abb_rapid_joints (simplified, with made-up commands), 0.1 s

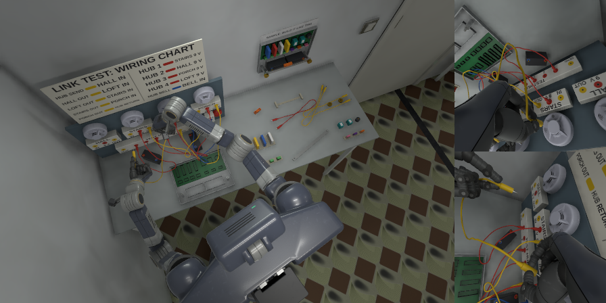R joints -4 81 -36 43 46 -89 -14, 646 8 319, -12 -13 -98, 70 69 -18, 0, tips 18 35 106, 19 55 108, 6 45 63, -10 43 56, -22 42 50. L joints 29 38 -27 104 36 -83 -172, 614 193 326, 97 -26 0, 7 25 96, 0, tips 14 -38 125, 17 -54 126, 6 -44 67, -10 -42 60, -22 -40 54. Torso joints 690. Base. Camera 38 61 1474, 31 -18 -93, -56 -83 -3
T_ROB_R: MoveAbsJ [-3.8,81.4,-35.5,42.7,46.4,-89.4,-13.7], v10, fine, tool0;
T_ROB_R: g_MoveTo 0.0;
T_ROB_R: Set_thumb [18.3,34.9,106.2];
T_ROB_R: Set_index [19.2,55.1,108.1];
T_ROB_R: Set_middle [6.5,44.7,62.5];
T_ROB_R: Set_ring [-9.8,42.6,55.8];
T_ROB_R: Set_little [-22.0,41.8,50.5];
T_ROB_L: MoveAbsJ [28.9,38.0,-27.2,104.1,36.2,-82.9,-171.8], v10, fine, tool0;
T_ROB_L: g_MoveTo 0.0;
T_ROB_L: Set_thumb [14.4,-37.8,124.8];
T_ROB_L: Set_index [16.5,-54.1,126.1];
T_ROB_L: Set_middle [6.5,-44.0,67.2];
T_ROB_L: Set_ring [-9.6,-41.8,59.8];
T_ROB_L: Set_little [-21.6,-40.4,53.9];
Set_torso [690.5];
Set_base [0.0,0.0,0.0];

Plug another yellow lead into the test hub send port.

T_ROB_R: MoveAbsJ [-3.4,81.2,-35.4,43.3,46.4,-89.6,-13.7], v150, fine, tool0;
T_ROB_R: g_MoveTo 0.3;
T_ROB_R: Set_thumb [19.3,46.9,101.0];
T_ROB_R: Set_index [21.6,41.2,98.1];
T_ROB_R: Set_middle [6.5,44.3,63.2];
T_ROB_R: Set_ring [-9.9,42.8,55.6];
T_ROB_R: Set_little [-21.5,41.4,51.3];
T_ROB_L: MoveAbsJ [28.7,38.0,-27.4,104.3,35.8,-83.0,-171.4], v150, fine, tool0;
T_ROB_L: Set_thumb [15.9,-45.0,122.8];
T_ROB_L: Set_index [17.5,-47.1,124.1];
T_ROB_L: Set_middle [6.5,-44.0,67.4];
T_ROB_L: Set_ring [-9.7,-41.9,59.5];
T_ROB_L: Set_little [-21.4,-40.4,53.4];
Set_base [4.0,14.9,0.5];
